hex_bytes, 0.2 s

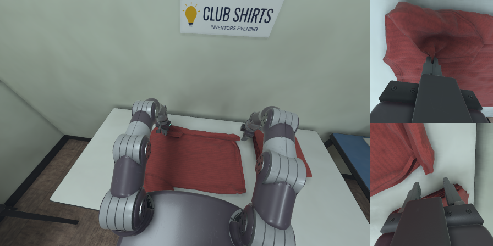R 395 753 525, 8 97 22, 30 -23 92, 56. L -141 792 572, 0 100 -1, 94 -1 -35, 4. Base. Camera 843, 0 77 64, 100 0 0

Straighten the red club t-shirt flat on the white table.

82F7F37F28328088166677FF7FC801800800800FFF800800800
